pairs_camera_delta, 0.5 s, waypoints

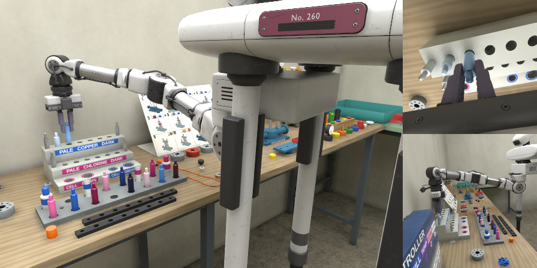R -483 -20 1053, 1 96 27, 77 -18 61, 17. Base. Camera 1292, 0 -96 -28

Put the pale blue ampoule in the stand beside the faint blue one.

position x=+1 y=+28 z=+6 rotation rx=+0.3 ry=-0.1 rz=+0.3 grip=-4 | base forward=+0 left=+0 turn_left=+0.0
